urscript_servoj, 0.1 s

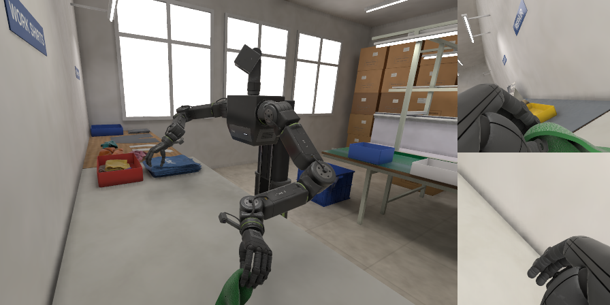R joints 77 59 -98 124 27 -58 78, 505 -166 181, 17 6 -98, 97 15 17, 43, tips 12 11 104, 18 67 105, 3 67 105, -11 68 102, -23 69 92. L joints -7 49 -2 92 -31 -60 112, 484 599 129, 53 44 -72, -15 -79 -60, 0, tips 14 -36 102, 18 -49 105, 4 -47 104, -11 -43 102, -23 -45 92. Torso joints 792. Base. Camera 719 926 514, -49 -84 -24, -87 49 3
servoj([1.3371, 1.0220, -1.7079, 2.1665, 0.4653, -1.0073, 1.3609]) # right
rq_move(118) # right
set_thumb([0.012, 0.011, 0.104]) # right
set_index([0.018, 0.067, 0.105]) # right
set_middle([0.003, 0.067, 0.105]) # right
set_ring([-0.011, 0.068, 0.102]) # right
set_little([-0.023, 0.069, 0.092]) # right
servoj([-0.1140, 0.8597, -0.0369, 1.6026, -0.5362, -1.0486, 1.9620]) # left
rq_move(255) # left
set_thumb([0.014, -0.036, 0.102]) # left
set_index([0.018, -0.049, 0.105]) # left
set_middle([0.004, -0.047, 0.104]) # left
set_ring([-0.011, -0.043, 0.102]) # left
set_little([-0.023, -0.045, 0.092]) # left
set_torso([0.792])
set_base([0.000, 0.000, 0.0000])

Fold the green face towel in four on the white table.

servoj([1.3180, 0.9674, -1.7046, 2.1546, 0.4841, -1.0091, 1.3881]) # right
servoj([-0.2127, 0.9644, 0.0033, 1.7518, -0.4131, -1.0472, 1.8862]) # left
set_thumb([0.014, -0.049, 0.096]) # left
set_index([0.017, -0.038, 0.101]) # left
set_middle([0.004, -0.045, 0.103]) # left
set_torso([0.791])
set_base([0.000, 0.000, -0.0001])
